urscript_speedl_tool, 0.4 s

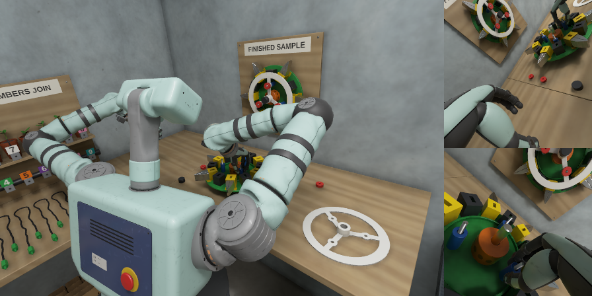R 23 431 748, 0 100 7, 80 -4 59, 10, tips 13 27 105, 20 48 106, 6 50 105. L -345 344 937, 0 100 -1, -90 0 -43, 49, tips 13 -9 104, 20 -70 105, 5 -70 105. Base. Camera 1363, -4 41 91, 99 11 0

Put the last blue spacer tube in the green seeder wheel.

speedl(in_tool([-0.001, 0.000, 0.011, 0.00, 0.00, 0.00]), a=5) # right
rq_move(222) # right
set_thumb([-0.004, -0.032, 0.009]) # right
set_index([0.002, 0.022, 0.006]) # right
set_middle([0.001, 0.011, 0.003]) # right
speedl(in_tool([0.000, 0.000, 0.000, 0.00, 0.00, 0.00]), a=5) # left
rq_move(102) # left
set_thumb([0.000, 0.000, 0.000]) # left
set_index([0.000, 0.000, 0.000]) # left
set_middle([0.000, 0.000, 0.000]) # left
set_base([0.000, 0.000, 0.000])
